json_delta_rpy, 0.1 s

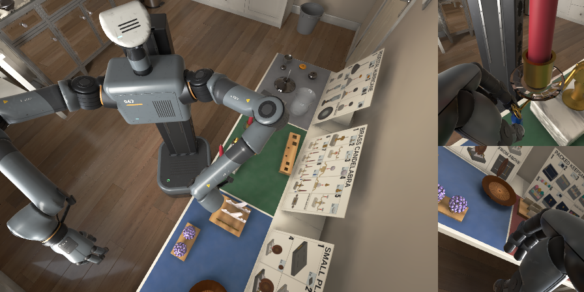R 601 -181 223, 0 0 -100, 71 70 0, 38, tips 17 20 123, 26 74 125, 6 74 125, -13 40 66. L 338 243 103, -30 45 -84, 78 62 6, 3, tips 17 -32 123, 25 -59 125, 6 -45 64, -14 -43 56. Base. Camera 650 225 996, -45 3 -89, 8 100 0

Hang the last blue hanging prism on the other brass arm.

{"left": {"position": {"x": -1.3, "y": 0.6, "z": -2.0}, "grip": 0.00}}
